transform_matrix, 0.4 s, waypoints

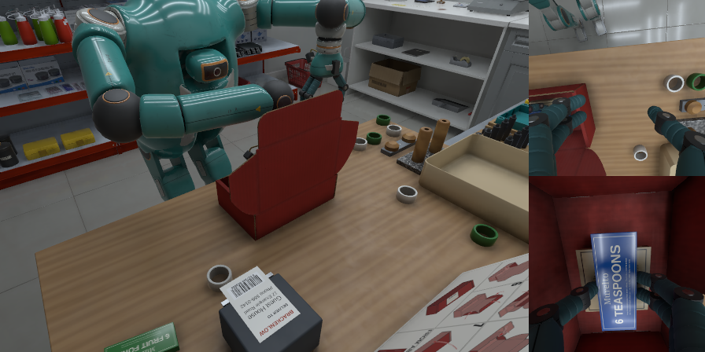R 474 -79 843, 1 0 -100, -99 17 -1, 45, tips 0 -31 145, 12 31 147, -12 31 147. L 440 146 973, 1 0 -100, 34 94 0, 79, tips 0 48 146, 12 -48 147, -12 -47 147. Base. Camera 904 -562 1335, -57 58 -58, 72 69 -2
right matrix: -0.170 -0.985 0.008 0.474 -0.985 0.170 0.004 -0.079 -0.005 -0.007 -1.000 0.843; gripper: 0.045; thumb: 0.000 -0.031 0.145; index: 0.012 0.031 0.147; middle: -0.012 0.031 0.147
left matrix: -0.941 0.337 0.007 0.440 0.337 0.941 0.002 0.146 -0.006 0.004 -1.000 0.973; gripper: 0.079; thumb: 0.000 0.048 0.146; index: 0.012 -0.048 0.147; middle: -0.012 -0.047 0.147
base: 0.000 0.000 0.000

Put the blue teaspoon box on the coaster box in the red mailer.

right matrix: -0.170 -0.985 0.010 0.474 -0.985 0.170 0.005 -0.079 -0.007 -0.009 -1.000 0.840; gripper: 0.050; thumb: 0.000 -0.035 0.145; index: 0.012 0.034 0.147; middle: -0.012 0.034 0.147
left matrix: -0.942 0.336 0.006 0.440 0.336 0.942 0.002 0.146 -0.006 0.004 -1.000 0.973; thumb: 0.000 0.049 0.146; index: 0.012 -0.047 0.147
